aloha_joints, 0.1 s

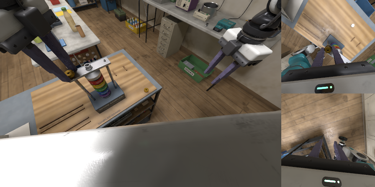R joints 118 74 -109 117 -80 94 -53, 378 -350 161, 0 0 -100, -100 -8 0, 50. L joints 123 50 -96 117 -63 98 -36, 363 201 260, 0 0 -100, 97 -22 0, 35. Torso joints 374. Base. Head -6 60. Camera 136 -7 485, 49 -5 -87, -10 -99 0
[2.139, 0.874, -1.679, 2.038, -1.102, 1.703, -0.623, 0.27, 2.052, 1.299, -1.904, 2.048, -1.399, 1.633, -0.920, 0.39, 0.374, 0.000, 0.000, 0.000, -0.101, 1.051]

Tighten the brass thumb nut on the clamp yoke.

[2.202, 0.865, -1.753, 2.032, -1.076, 1.669, -0.147, 0.27, 2.053, 1.299, -1.903, 2.047, -1.397, 1.635, -0.921, 0.39, 0.373, 0.000, 0.000, 0.000, -0.101, 1.050]
